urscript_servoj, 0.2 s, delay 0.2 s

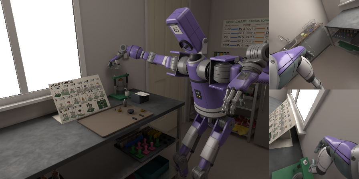R joints 127 96 -75 50 83 -74 -17, 320 -771 272, 0 0 -100, 86 -51 0, 13, tips 17 27 107, 17 67 109, 7 43 74, -10 41 66. L joints 114 114 -59 122 97 -78 16, 329 452 321, 0 0 -100, -100 -9 0, 96, tips 15 12 123, 21 -106 124, 4 -106 125, -13 -107 122. Torso joints 431. Base. Camera 980 881 611, -44 -85 -29, -88 47 -3
servoj([2.2253, 1.6682, -1.3177, 0.8787, 1.4437, -1.2835, -0.3009]) # right
rq_move(219) # right
set_thumb([0.017, 0.027, 0.107]) # right
set_index([0.017, 0.067, 0.109]) # right
set_middle([0.007, 0.043, 0.074]) # right
set_ring([-0.010, 0.041, 0.066]) # right
servoj([1.9839, 1.9824, -1.0318, 2.1362, 1.6854, -1.3624, 0.2877]) # left
rq_move(0) # left
set_thumb([0.015, 0.012, 0.123]) # left
set_index([0.021, -0.106, 0.124]) # left
set_middle([0.004, -0.106, 0.125]) # left
set_ring([-0.013, -0.107, 0.122]) # left
set_torso([0.431])
set_base([0.000, 0.000, 0.0000])

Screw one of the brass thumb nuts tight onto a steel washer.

rq_move(0) # right
set_thumb([0.016, -0.011, 0.123]) # right
set_index([0.023, 0.103, 0.125]) # right
set_middle([0.006, 0.100, 0.126]) # right
set_base([0.000, 0.000, -0.0002])
